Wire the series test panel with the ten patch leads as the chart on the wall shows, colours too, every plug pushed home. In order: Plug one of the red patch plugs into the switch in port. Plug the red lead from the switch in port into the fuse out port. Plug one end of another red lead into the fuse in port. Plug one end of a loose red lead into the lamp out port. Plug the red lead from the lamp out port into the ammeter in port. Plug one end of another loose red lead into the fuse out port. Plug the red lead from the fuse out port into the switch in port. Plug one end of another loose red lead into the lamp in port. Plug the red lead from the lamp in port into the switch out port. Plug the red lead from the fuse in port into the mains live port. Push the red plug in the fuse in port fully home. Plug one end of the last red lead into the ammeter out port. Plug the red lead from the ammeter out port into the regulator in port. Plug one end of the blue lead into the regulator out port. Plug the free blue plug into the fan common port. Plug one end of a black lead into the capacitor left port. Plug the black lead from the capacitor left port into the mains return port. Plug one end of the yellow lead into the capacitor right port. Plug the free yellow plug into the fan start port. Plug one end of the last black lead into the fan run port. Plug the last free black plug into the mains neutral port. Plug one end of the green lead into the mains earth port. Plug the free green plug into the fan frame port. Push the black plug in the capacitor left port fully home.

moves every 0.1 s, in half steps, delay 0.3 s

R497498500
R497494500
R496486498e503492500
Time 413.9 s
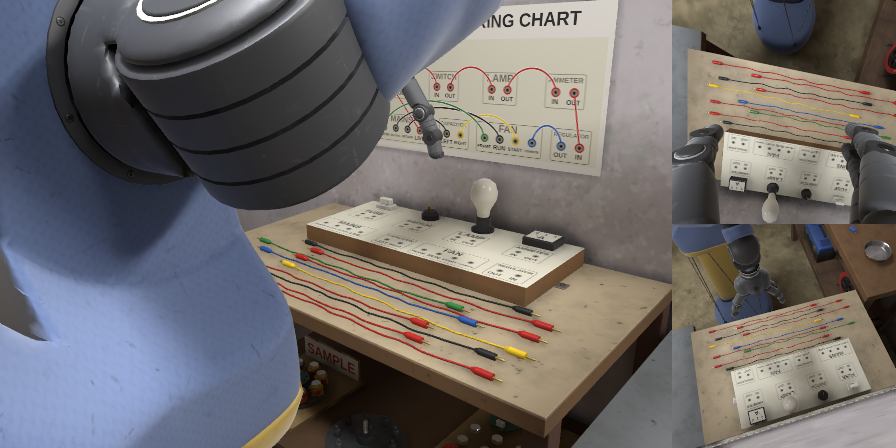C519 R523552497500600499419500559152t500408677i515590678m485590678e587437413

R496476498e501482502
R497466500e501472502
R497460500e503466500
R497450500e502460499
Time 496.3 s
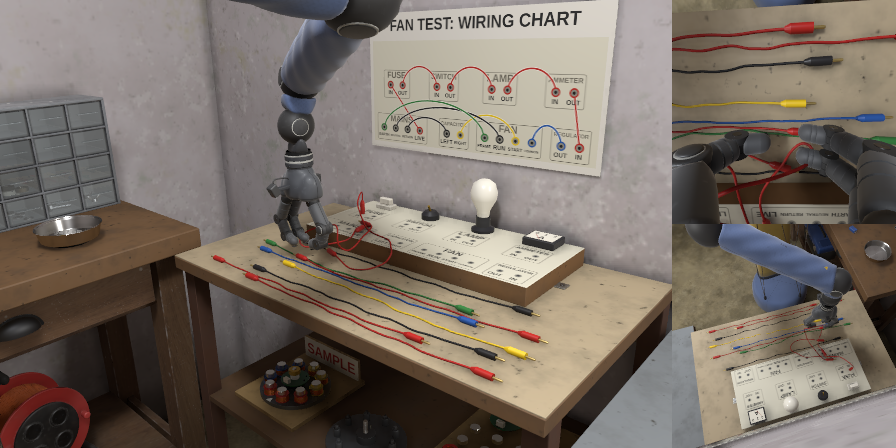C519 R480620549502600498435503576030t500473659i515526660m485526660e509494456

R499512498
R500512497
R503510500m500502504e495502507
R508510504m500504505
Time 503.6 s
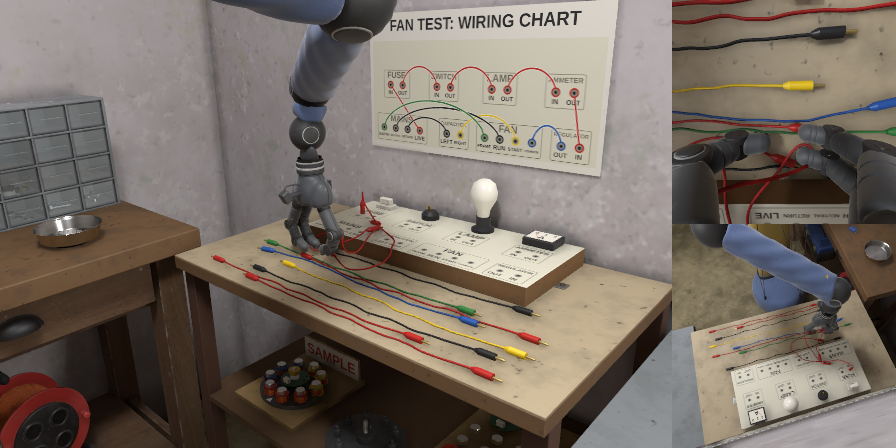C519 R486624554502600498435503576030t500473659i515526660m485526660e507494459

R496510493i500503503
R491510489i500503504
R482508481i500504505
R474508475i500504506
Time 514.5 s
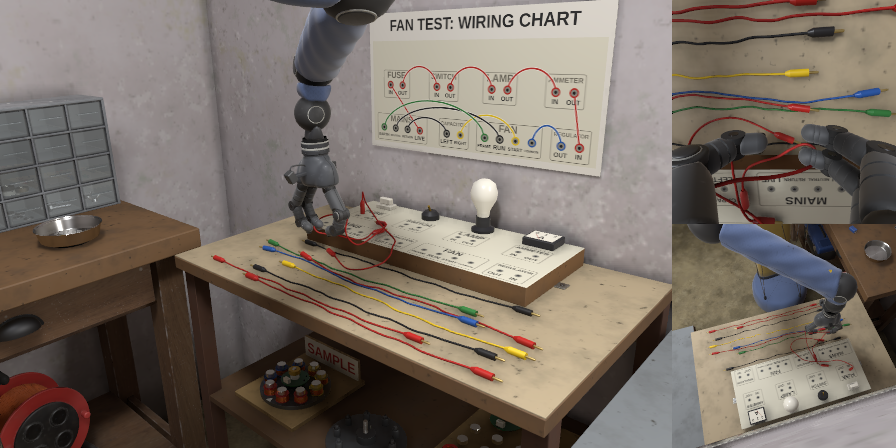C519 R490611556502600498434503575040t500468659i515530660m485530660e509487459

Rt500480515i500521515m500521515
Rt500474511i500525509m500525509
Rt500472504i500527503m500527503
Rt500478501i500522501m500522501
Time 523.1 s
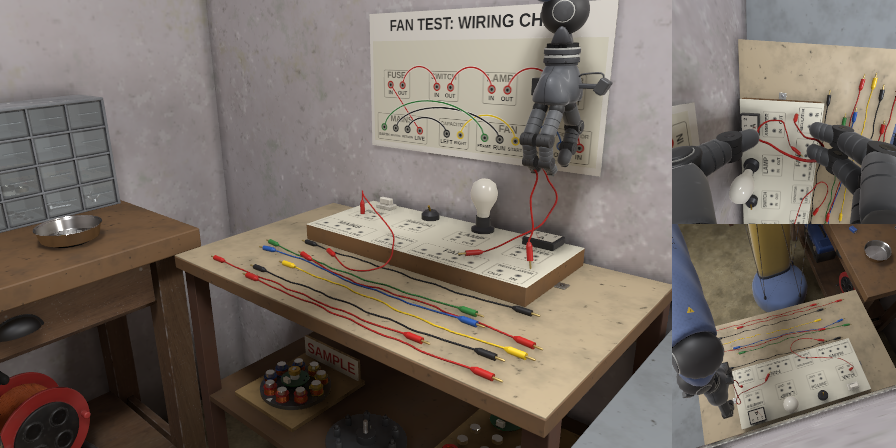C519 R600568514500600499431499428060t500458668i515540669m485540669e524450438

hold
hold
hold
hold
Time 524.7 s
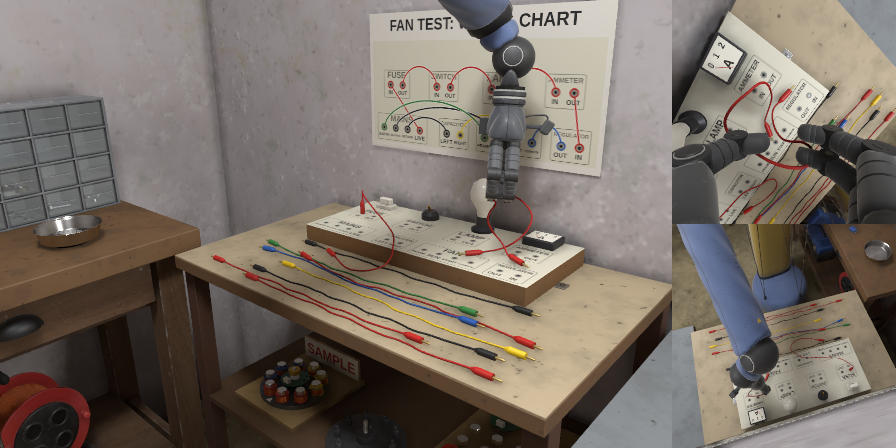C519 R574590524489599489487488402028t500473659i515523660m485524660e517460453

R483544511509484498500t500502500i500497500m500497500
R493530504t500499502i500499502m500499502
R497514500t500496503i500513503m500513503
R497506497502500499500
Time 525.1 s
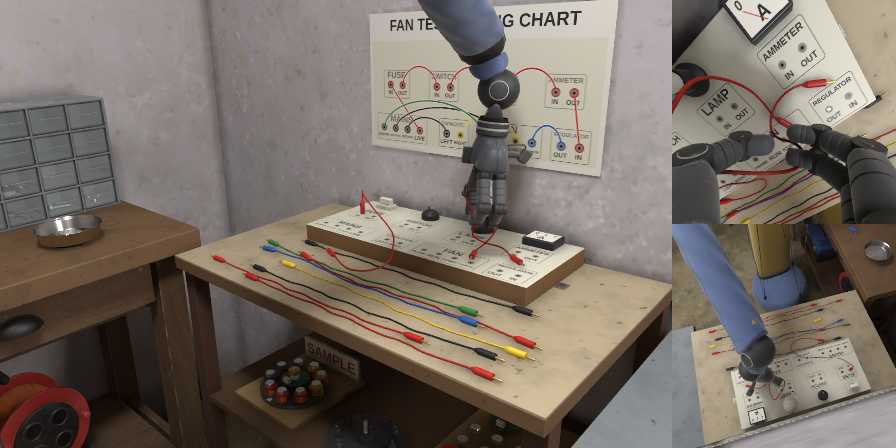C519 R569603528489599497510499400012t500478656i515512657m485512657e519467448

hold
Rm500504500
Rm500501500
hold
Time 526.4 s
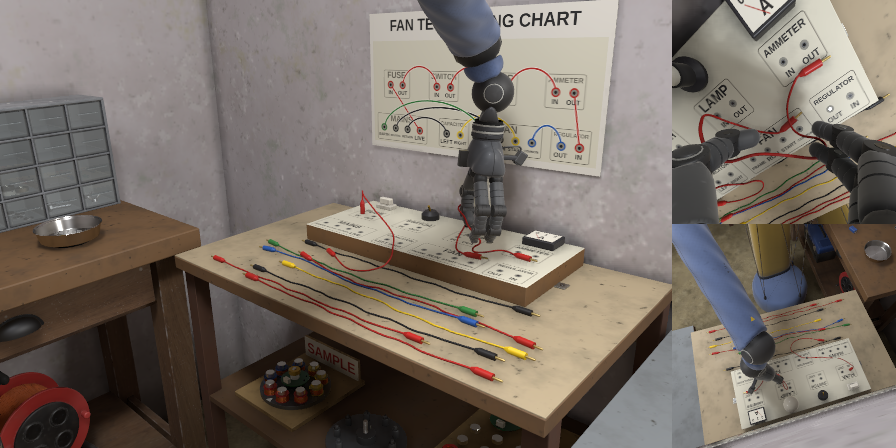C519 R567601526491600497510498401078t500450675i515550677m485550677e521464444

R486492486499500496500t500491499m500499499
R484494487499500496500t500502499i500499500m500501499
R483498486496500495500t500517499i500491500m500494500
R484500484t500524499i500486500m500489500
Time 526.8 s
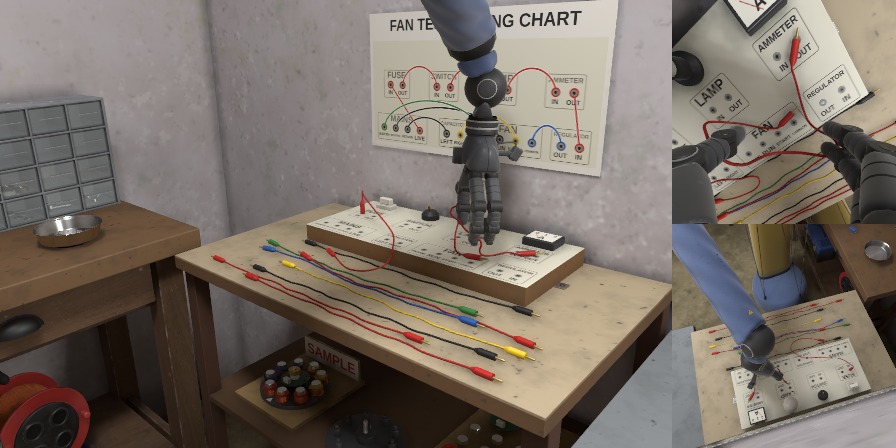C519 R565599524494600496510497401105t500433677i515560678m485561678e523461440

R486502486497500497500t500513500i500490500m500492500
R486504486497500497500t500491500i500507500m500504500
R485506489497500497500m500509500
R485506489497500497500
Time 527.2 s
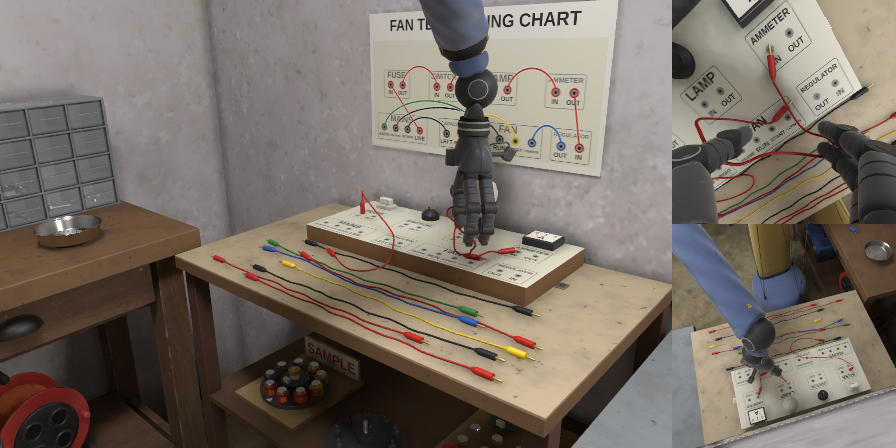C519 R562600521497600494510494401075t500453676i515549678m485553678e524460437

R487506490497500497500t500495500
R488506489497500497500m500501500
R489506491
R491506492500500497500
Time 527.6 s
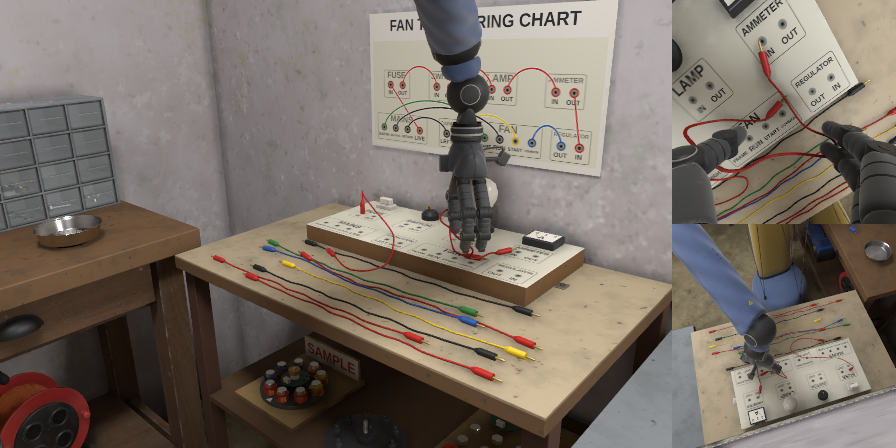C519 R560602518499600492510492401099t500439676i515560678m485561678e525460436

R492506494
R492504494499500498500
R495500497
Rm500499500
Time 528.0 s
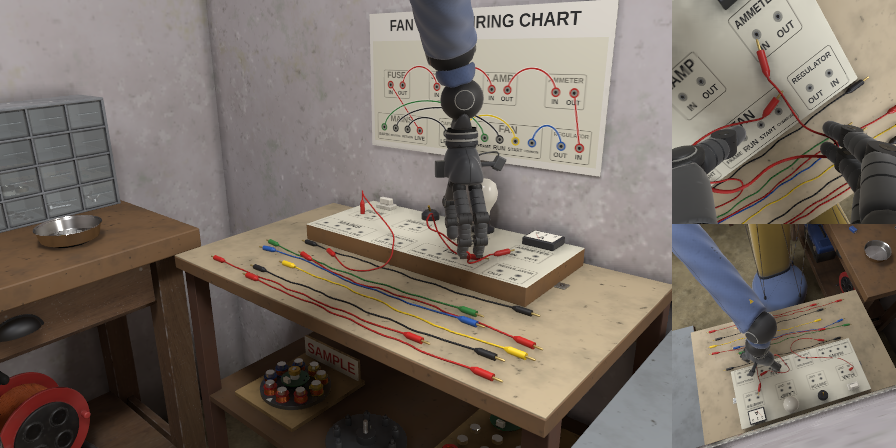C519 R559604517501600492510492401100t500438677i515560678m485561678e525460435

hold
hold
hold
hold
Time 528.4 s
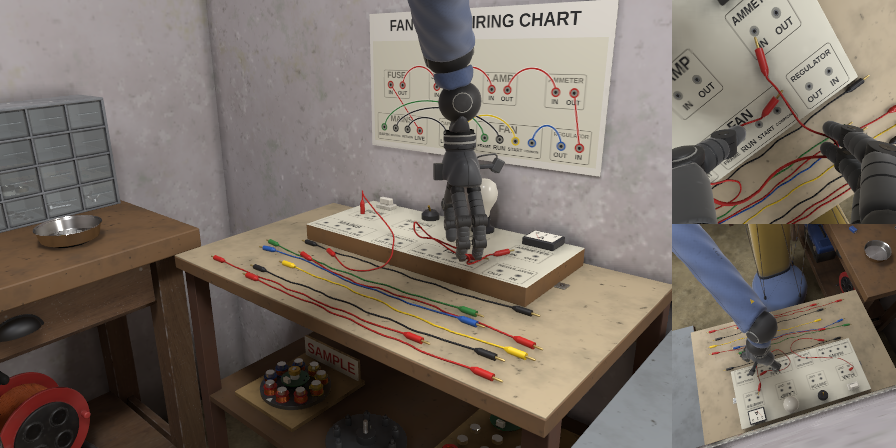C519 R558605516501600491510491401099t500438677i515560678m485561678e525461435

hold
R506496495t500505500i500496500m500495500
R517498489t500507500i500494500m500494500
R527498480t500503500i500497500m500497500
R536498475t500506500i500494500m500495500e502522496
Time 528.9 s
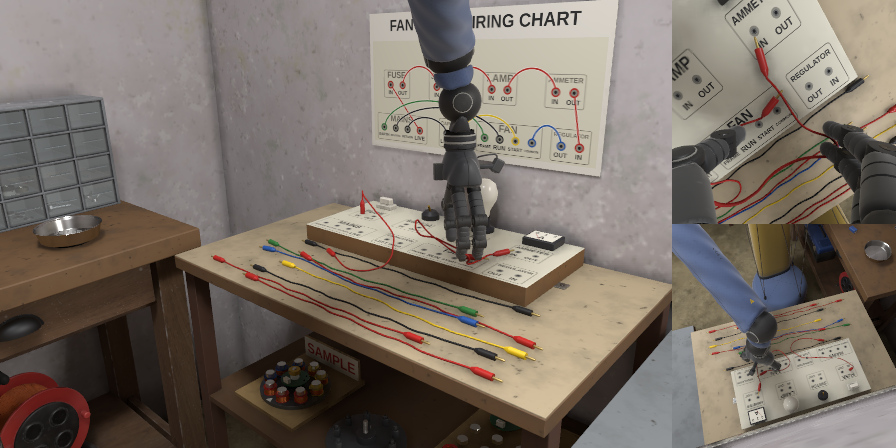C519 R559605516501600491510491401099t500438677i515560678m485560678e525461435

R544498471t500516499i500487500m500487500e504534492
R545498470t500499500i500497500m500498500
R547498469t500495500i500504500m500503500
R544498471m500508500
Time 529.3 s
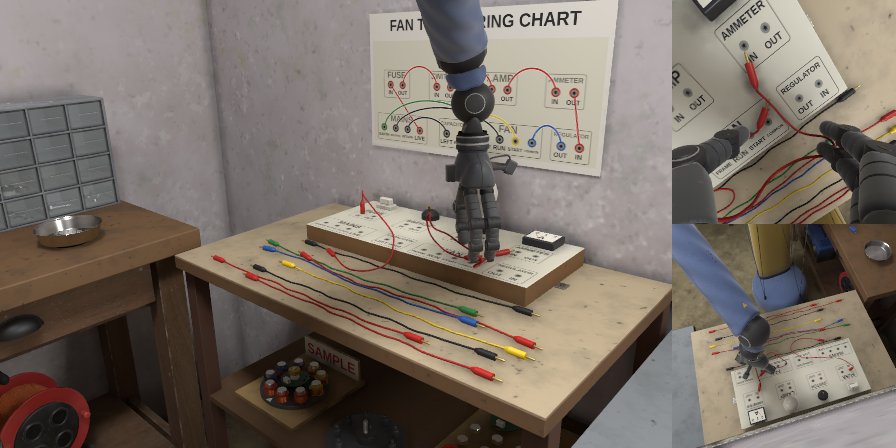C519 R566605512501600491510491401087t500445677i515554678m485554678e526464432

R536498475i500505500m500505500
R529496481
R521496485
R512496490
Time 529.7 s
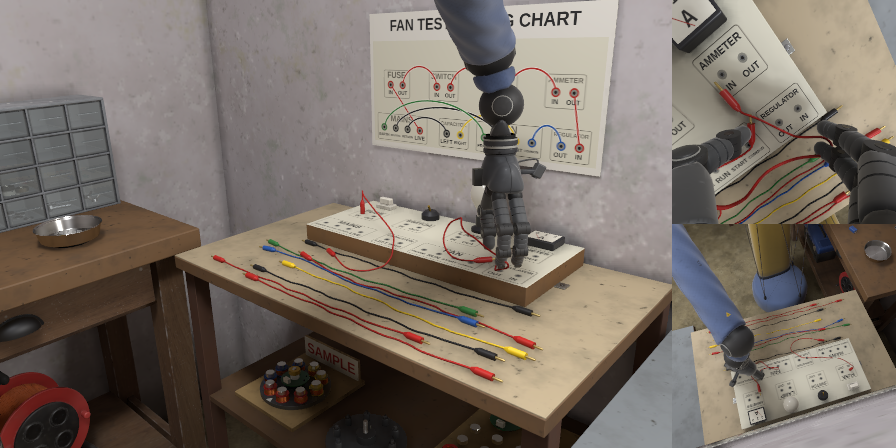C519 R577606506500600491510491401088t500444677i515555678m485554678e527465430

hold
R500496497
hold
hold
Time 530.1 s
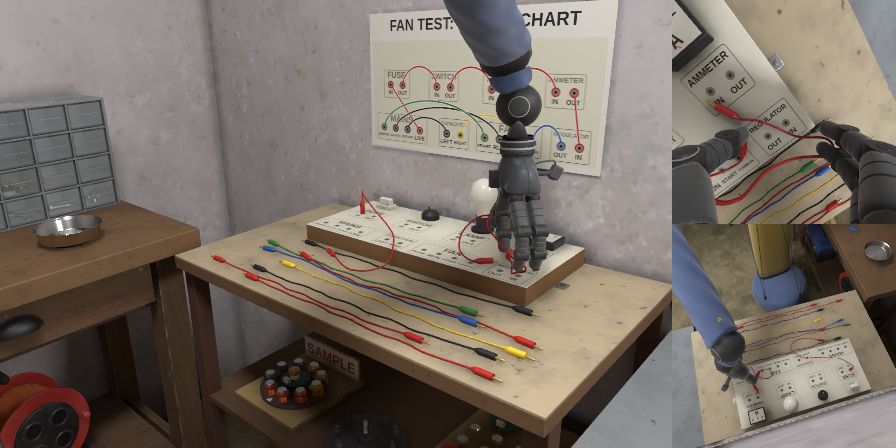C519 R582606503501600491510491401090t500443676i515555678m485555678e527466429

hold
hold
hold
R494494500
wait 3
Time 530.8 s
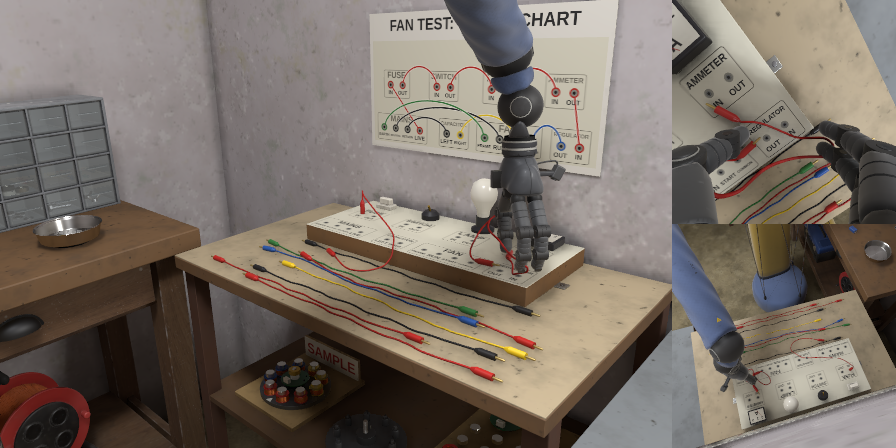C519 R582606503501600491510491401090t500443676i515555678m485555678e527466429

R500502494
R505506491
R505510491
R505510493
R500510494
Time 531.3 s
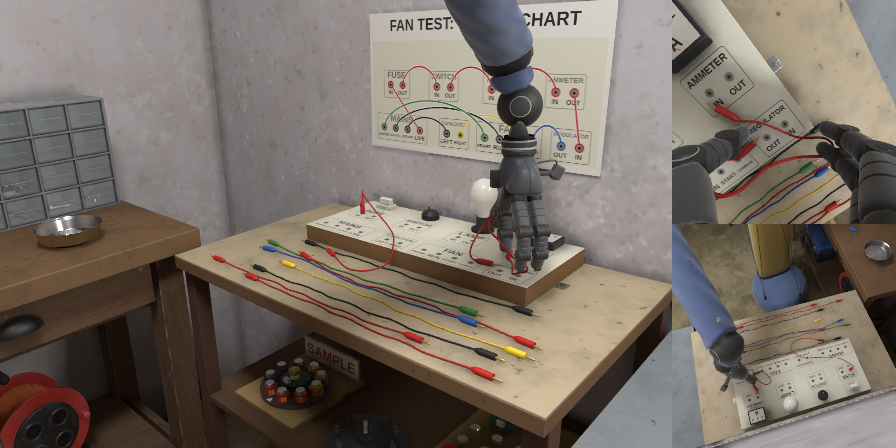C519 R582606502501600491510491401090t500443676i515555678m485555678e527466429

R497508497
R496506498
R496506498
R497506497
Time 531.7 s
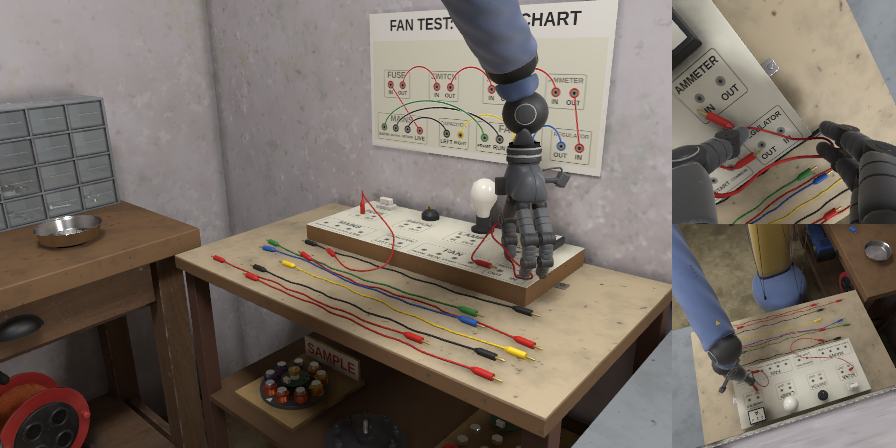C519 R584609501501600491510491401090t500443676i515555678m485555678e527468429

R497506497
R497506497
R497508500
R497508500
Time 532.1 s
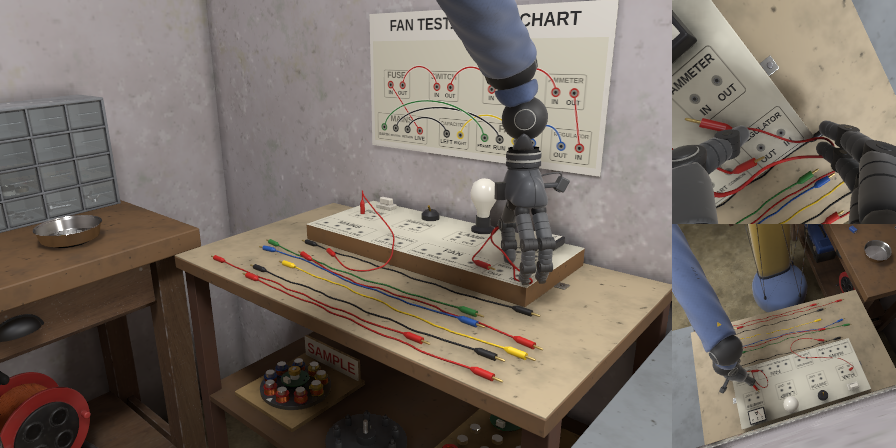C519 R583611501501600492510492401090t500443676i515555678m485555678e527470429

hold
Rt500499501
hold
Rt500498501
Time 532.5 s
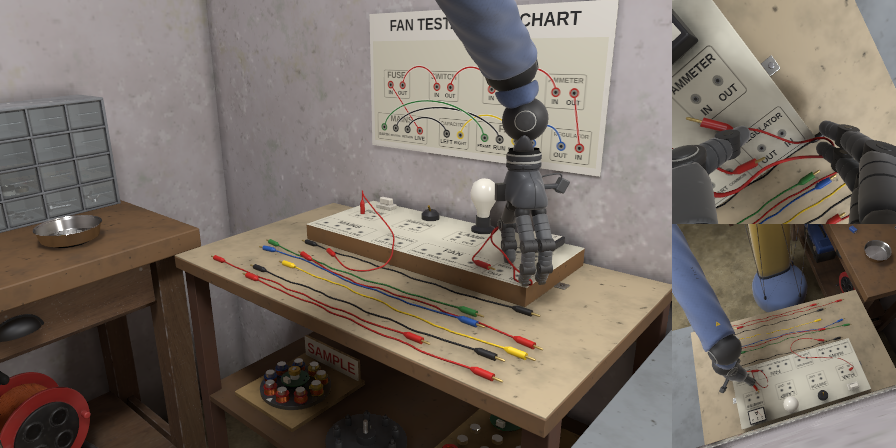C519 R583611501501600493510493401089t500444676i515555678m485556678e527470429

hold
Rt500495501i500503500m500503500
R498510494t500494501
R498512491t500493501i500503500m500503500
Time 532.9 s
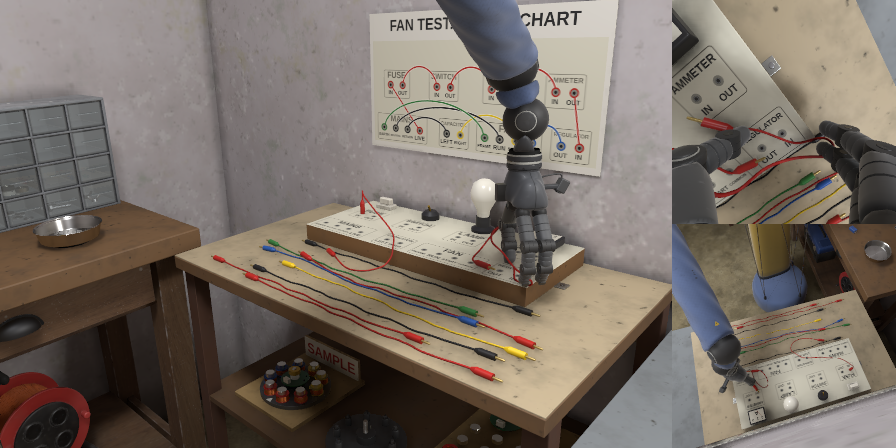C519 R584611501501600494510494401089t500444676i515555678m485556678e527470429

R498512491t500491501i500504500m500503500
R498512491t500490500i500504500m500504500
R498510491t500488500i500505500m500505500
R496510493m500506500
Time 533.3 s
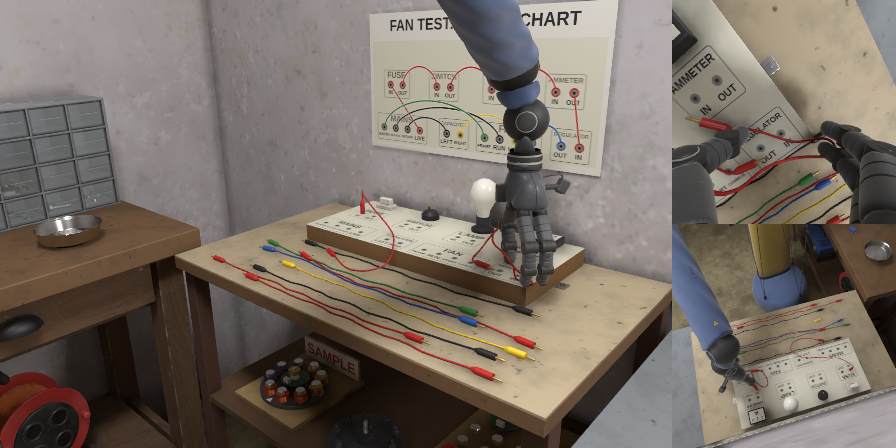C519 R584612501501600494510494401094t500441677i515558678m485558678e527470427

R498510494t500487499i500505500m500509500
R496510493i500503500
R498510491t500484498i500505500m500514499
R498510491t500486499i500502500m500513499
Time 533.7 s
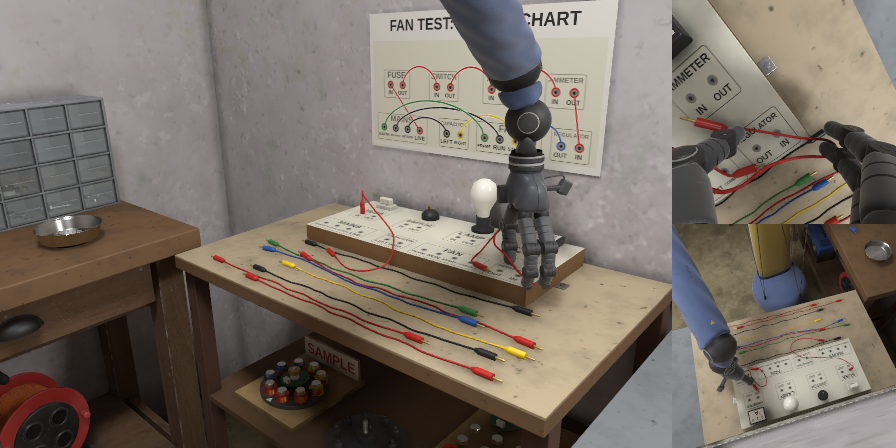C519 R584612499501600495511495401102t500437677i515563678m485559678e528470426

R498508491t500482498i500505500m500520498
R498508491t500485498i500501500m500519497
R498508491t500479497i500506500m500528496
R497508490t500484498i500501500m500527496
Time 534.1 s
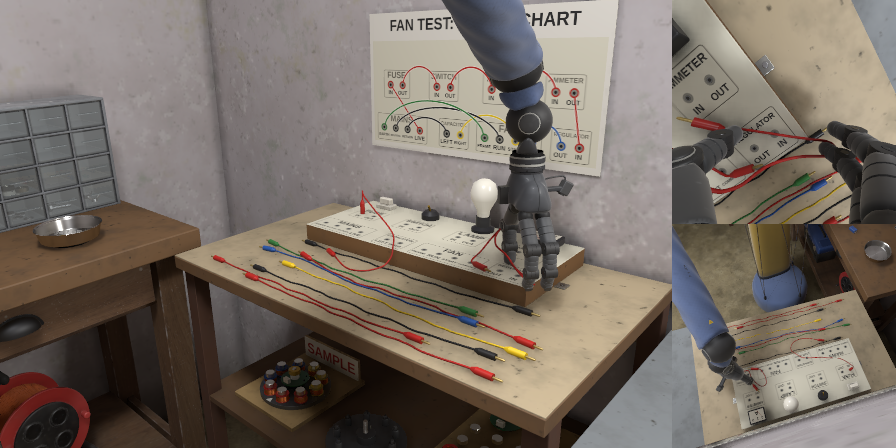C519 R584612498501600495511495401107t500433677i515567678m485558679e528469424

R498508488t500478496i500507500m500537494
R498508488m500541492
Rt500479495m500545490
Rt500479495m500549487
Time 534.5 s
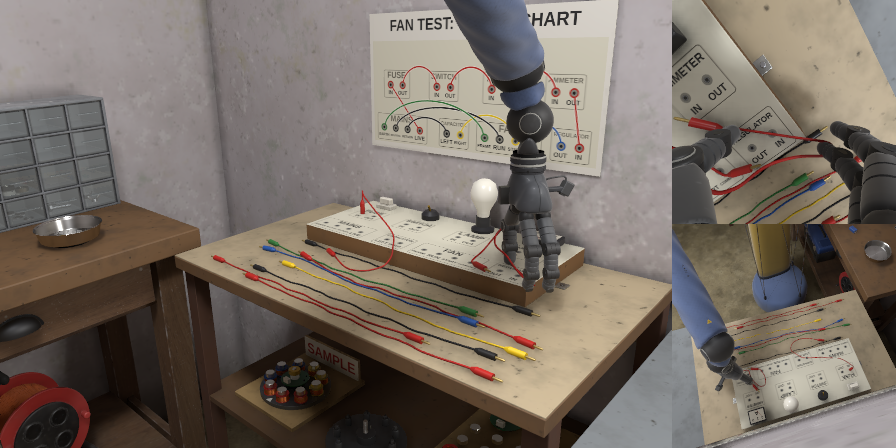C519 R584612497501600495511495401111t500430677i515571678m485556680e529469423

Rt500478495m500551485
Rm500554483
Rt500477494m500556480
Rm500559478
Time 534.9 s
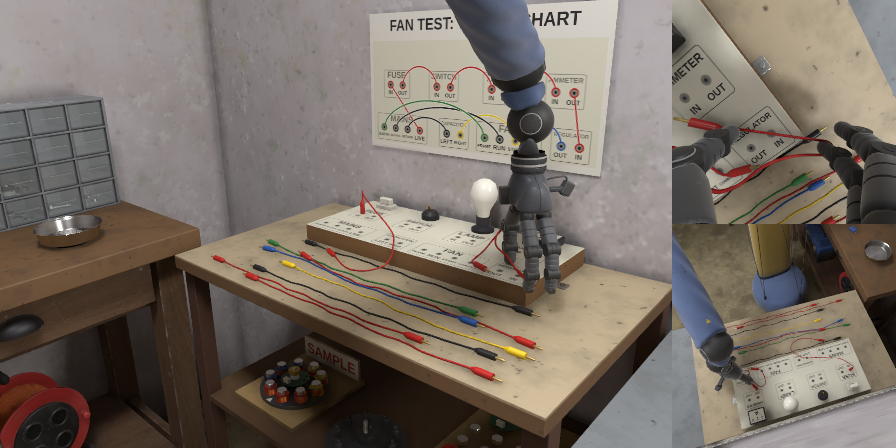C519 R584612497501600495511495401114t500430677i515575678m485558681e529469423

Rt500475494m500560476
Rm500559476
Rt500472494m500558476
hold
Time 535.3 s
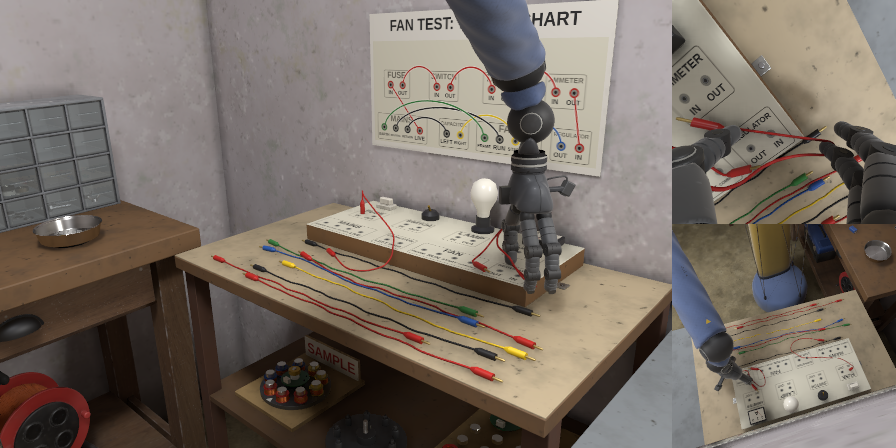C519 R584612497501600495510495401113t500433677i515575678m485562681e529469423

Rt500471493
hold
Rt500470493
Rt500469493
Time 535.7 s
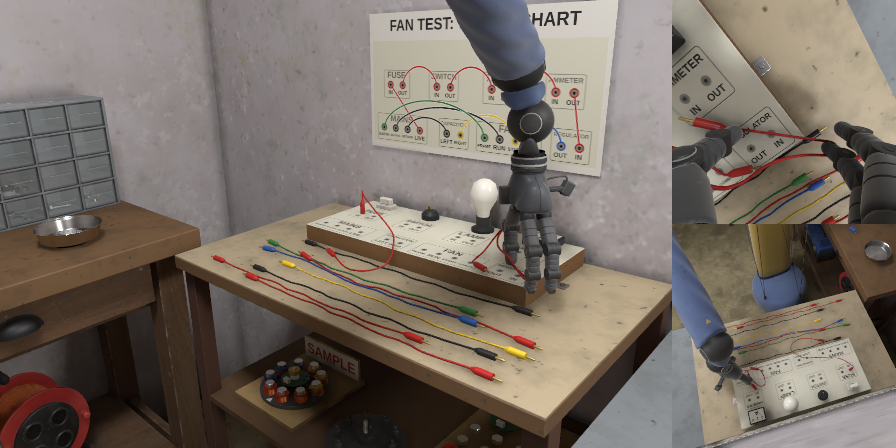C519 R584611497501600495510495401113t500434677i515575678m485564681e529469423

Rt500469492
hold
Rt500468492
Rt500468492
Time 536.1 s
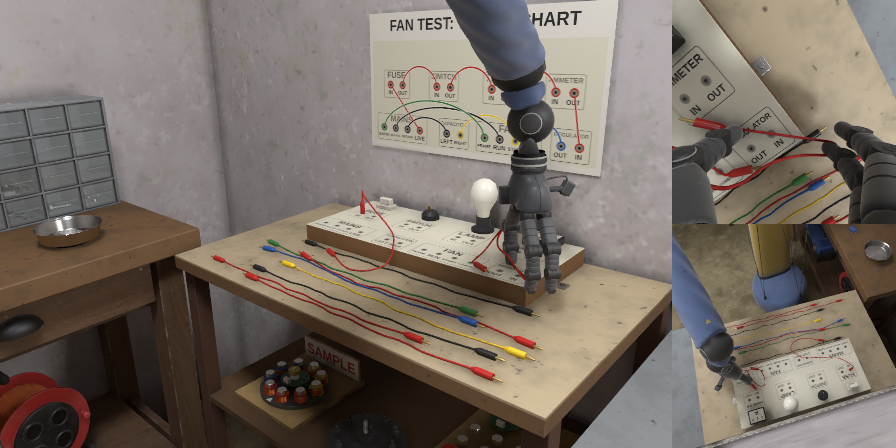C519 R584611497501600495510495401113t500434677i515575678m485564681e529469423

hold
Rt500467492
Rt500467491
hold
